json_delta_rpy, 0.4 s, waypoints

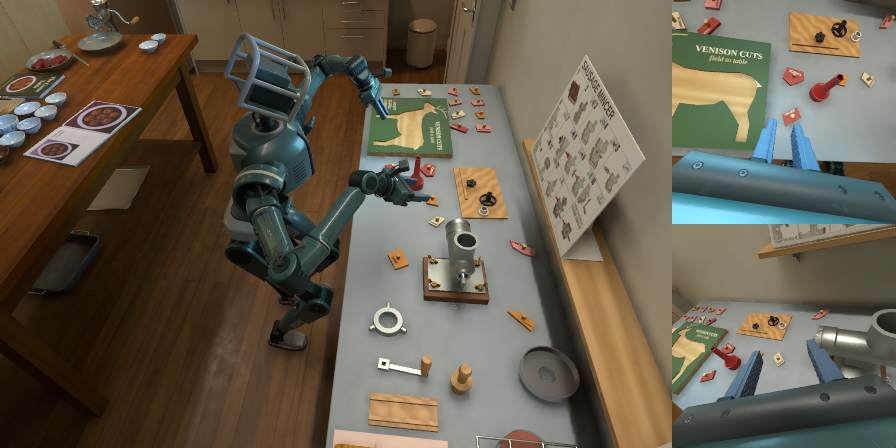R 509 -178 279, 74 46 -50, 50 -87 -6, 62. L 388 291 230, 49 -7 -87, -13 -99 0, 21. Base. Camera 421 -1112 1118, -12 68 -73, 99 12 -5

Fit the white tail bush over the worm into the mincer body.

{"right": {"position": {"x": 109.0, "y": 84.6, "z": -88.3}, "rotation": {"roll": -1.7, "pitch": 4.7, "yaw": -13.2}, "grip": 0.47}, "left": {"position": {"x": 0.1, "y": 0.1, "z": -0.1}, "rotation": {"roll": -0.1, "pitch": 0.0, "yaw": 0.0}}, "base": {"forward": -0.1, "left": -0.3, "turn_left": 0.0}}
